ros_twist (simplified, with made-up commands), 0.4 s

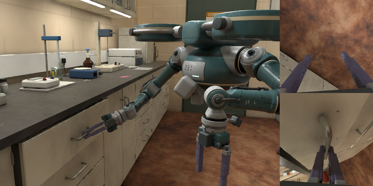R 514 -250 764, 94 -4 -33, -30 31 -90, 10. L 312 287 786, 0 0 -100, 0 100 0, 80. Camera 802 730 1152, -49 -85 -20, -87 50 1

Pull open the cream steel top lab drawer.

right_twist: {linear: {x: -0.137, y: 0.140, z: 0.004}, angular: {x: 0.00, y: 0.00, z: 0.00}}
right_gripper: {position: 0.000}
left_twist: {linear: {x: 0.000, y: 0.000, z: 0.000}, angular: {x: 0.00, y: 0.00, z: 0.00}}
left_gripper: {position: 0.080}
